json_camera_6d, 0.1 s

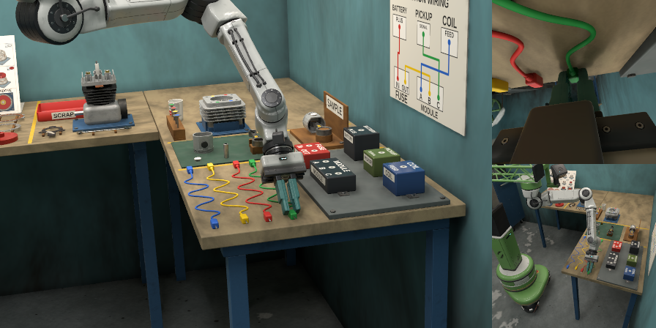R 98 95 1737, 18 90 -41, 98 -11 19, 14. Base. Camera 631, -5 -95 -30
{"arm": {"position": [0.098, 0.095, 1.737], "rotation": [-0.123, 0.430, 0.894, 0.976, -0.111, 0.187], "gripper": 0.014}, "base": [0.000, 0.000, 0.000]}

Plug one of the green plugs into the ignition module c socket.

{"arm": {"position": [0.099, 0.078, 1.735], "rotation": [-0.086, 0.399, 0.913, 0.981, -0.126, 0.147], "gripper": 0.000}, "base": [0.000, 0.000, 0.000]}
